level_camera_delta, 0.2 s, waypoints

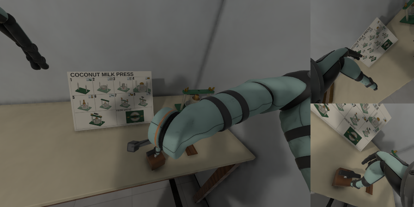R 27 325 226, 0 100 0, -1 0 100, 40, tips 12 3 104, 13 75 105, 6 37 62. L -201 62 151, 0 100 0, 20 0 -98, 81, tips 13 10 103, 18 -89 104, 3 -90 105. Base. Camera 452, 3 57 82, 100 -6 0

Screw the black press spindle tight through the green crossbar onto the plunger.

R497507499500499501499t500500500i500500500m500500500 L501500500500500500500 B500500500
